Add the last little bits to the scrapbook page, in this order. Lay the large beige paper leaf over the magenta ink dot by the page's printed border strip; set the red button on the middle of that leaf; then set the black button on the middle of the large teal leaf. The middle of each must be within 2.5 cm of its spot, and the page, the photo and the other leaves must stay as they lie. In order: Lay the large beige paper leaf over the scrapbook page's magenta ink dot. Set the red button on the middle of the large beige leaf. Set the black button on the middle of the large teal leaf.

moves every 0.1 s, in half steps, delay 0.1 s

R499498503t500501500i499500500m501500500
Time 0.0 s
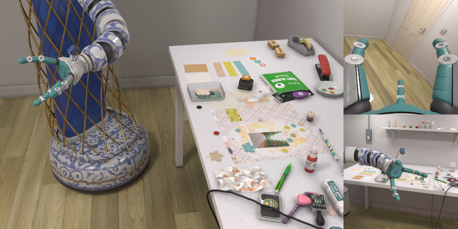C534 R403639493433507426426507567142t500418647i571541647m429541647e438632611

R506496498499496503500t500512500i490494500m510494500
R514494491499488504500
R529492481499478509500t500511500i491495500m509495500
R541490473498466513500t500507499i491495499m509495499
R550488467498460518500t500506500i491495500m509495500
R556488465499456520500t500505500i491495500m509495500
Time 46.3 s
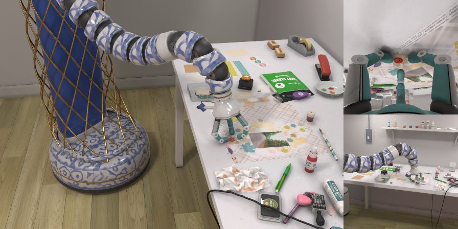C534 R551698507526595483587484547035t500474633i522513633m478513632e483643561

Re487494494
Re488488496
hold
Rt500499502
Rt500497503i505499503e487472507
R501506504t500500502i500497501m503498499
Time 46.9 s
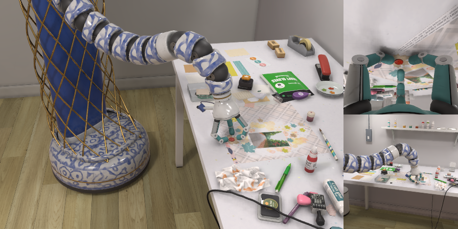C534 R550698507526595484587484546034t500476631i521514631m478513632e482641561

Rt500503499i496496498m507496497
R499508503t500505498i494497497m508495496e501488515
Rt500503499i495497498m505497497e509482518
R501502502t500501501i499499501m501499500e510474522
R501492504t500497504i504501504m496502503e509466524
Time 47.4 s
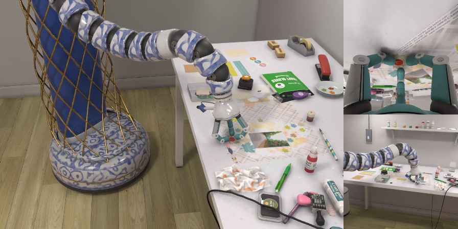C534 R550699507524595483587486547021t500480628i515510627m485509629e483639561

R502502499500500500500t500496505i507502505m494503503
hold
R501502497499500498500m497502501
hold
hold
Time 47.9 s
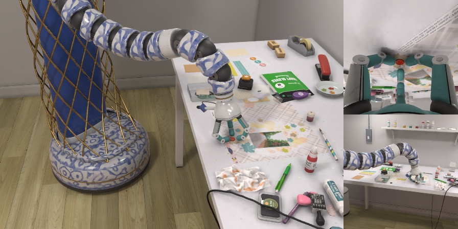C534 R551699507523596483587487547027t500479629i517510629m480512632e483639560

R499506503
hold
R499500503
R499488503
R499476503
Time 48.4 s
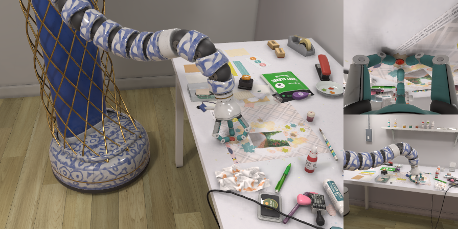C534 R551699507524596483587487547028t500479630i518510629m479512632e483639560

R499464503i502501502
R499458503t500499501m499500501
R499458503i501500501
R499464503
R499470503
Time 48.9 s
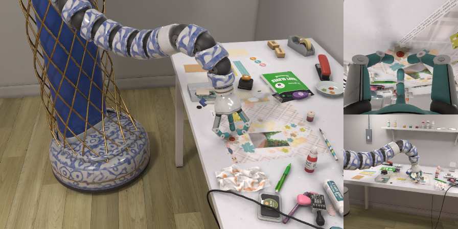C534 R551692507524596483587486547033t500476633i521512632m479512633e484635561

R499480503
hold
hold
R501496502
hold
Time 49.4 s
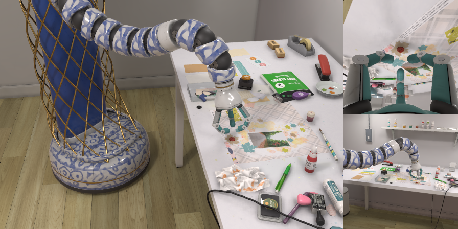C534 R551688507524596483587487547033t500475633i521512633m479512633e484634560

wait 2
R499492504e499492498
R499480504e499480498
R499466503e499466498
R499452503e499452498
R501438502e501442497
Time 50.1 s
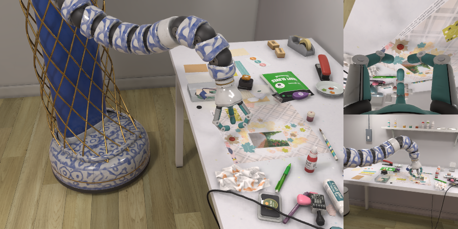C534 R551685507524596483587487547033t500475633i521512633m479512633e484631561

R501428502e501434497
R501426502e501434497
R499432503e501438497
R499438503e499440498
R501438502e499440498
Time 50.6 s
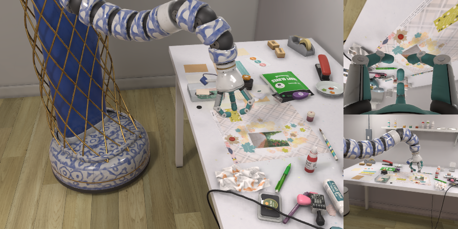C534 R550671507524596483587487547033t500475633i521512633m479512633e484619560

R501442502e499442496
R501446502e499448498
R499448503e499450498
R499448503e499448498
R499444503e499444498
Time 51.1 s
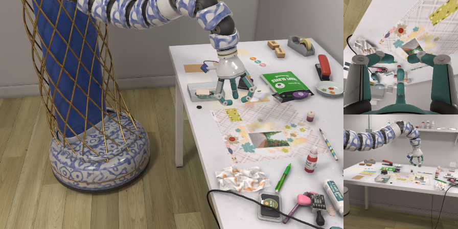C534 R550659507524596483587487547033t500475633i521512633m479512633e484605561

R501442502e499440498
R501440502e499440498
R501444502e499442498
R499452503e499448498
R499466503e499462496
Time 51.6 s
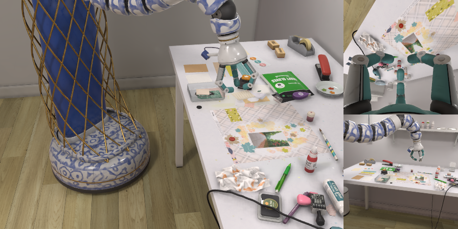C534 R551649507524596483587487547033t500475633i521512633m479512633e484596560

hold
hold
hold
R496502512499492503500
R491510522499484504500
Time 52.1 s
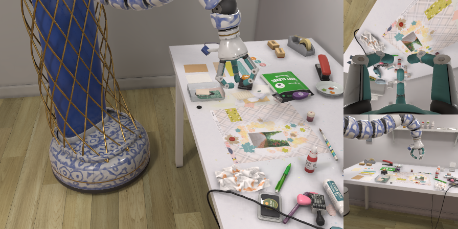C534 R550646507524596483587487548033t500475633i521512633m479512633e484591561

R484524538498472507500
R478534550499464509500
R470546566500458511500
R463556581500454513500
R453570595500454513500
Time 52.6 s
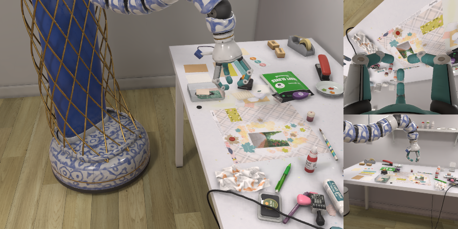C534 R546653515522597488575491565033t500475633i521512633m479512633e483597566

R449576601500454511500e488564591
R448580604501454510500
R448582604501454510500
R449588607503452509500e484528603
R450584603501452510500
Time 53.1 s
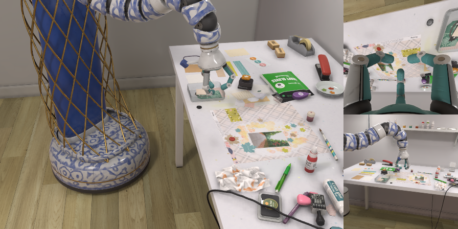C534 R536669536518598495550495586033t500475633i521512633m479512633e480611585

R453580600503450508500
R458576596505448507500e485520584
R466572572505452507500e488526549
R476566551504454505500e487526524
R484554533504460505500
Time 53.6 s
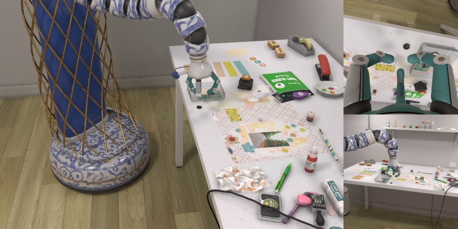C534 R527687555513599503515495599033t500475633i521512633m479512633e476619604

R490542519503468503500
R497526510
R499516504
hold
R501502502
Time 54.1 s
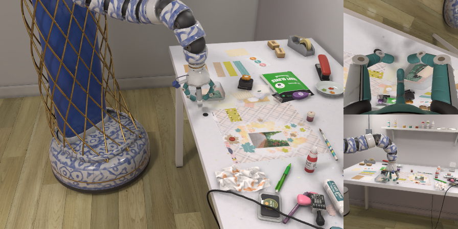C534 R526693557511599506502494600033t500475633i521512633m479512633e475621603

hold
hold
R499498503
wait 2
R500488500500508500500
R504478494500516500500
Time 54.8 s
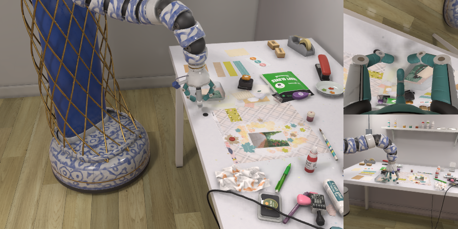C534 R526693557511599506502494600033t500475633i521512633m479512633e475622603

R510474475498530501500
R518480455499540503500
R523492441501548502500
R524502436500548500500
R519512451499542498500
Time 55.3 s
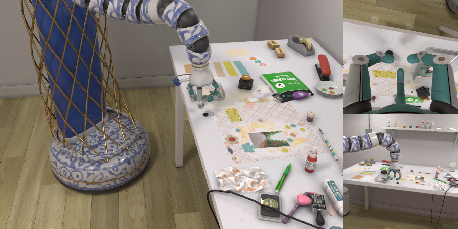C534 R529690549511599503526494596033t500475633i521512633m479512633e476619597

R511518471499534498500
R504518488
R502514499
hold
hold
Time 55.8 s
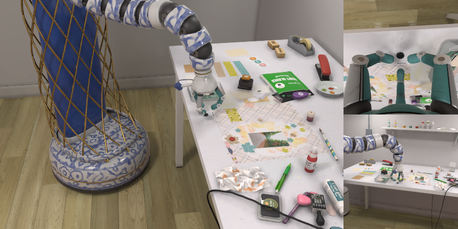C534 R531694544512599501543494590033t500475633i521512633m479512633e475620589

hold
hold
R498508501
R498518501498502501500
R496526501
R498526501
